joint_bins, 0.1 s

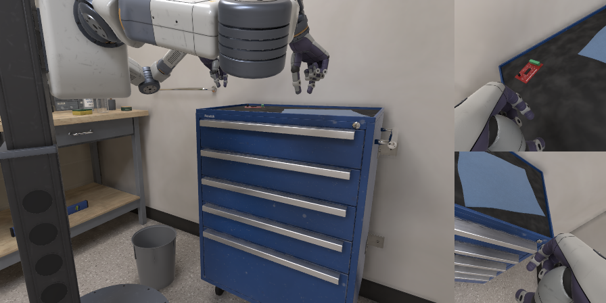R joints 44 68 -28 118 -119 84 -143, 520 -346 1054, 0 0 -100, 100 0 0, 17, tips 15 24 125, 15 69 125, 6 43 74, -10 40 66, -22 39 60. L joints 63 32 -49 116 37 -107 79, 566 132 1073, 10 -19 -98, -93 -38 -3, 18, tips 15 -24 125, 15 -70 126, 6 -44 74, -10 -40 66, -22 -39 60. Torso joints 712. Base. Camera -78 -842 1057, 55 80 -23, 82 -57 0

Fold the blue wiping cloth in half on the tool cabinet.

128 128 128 128 128 128 128 45 128 128 128 128 128 128 128 128 128 128 128 128 128 128 128 131 116 124 114 120 130 134 47 128 128 128 128 128 128 128 128 128 128 128 128 128 128 128 128 128 128 128
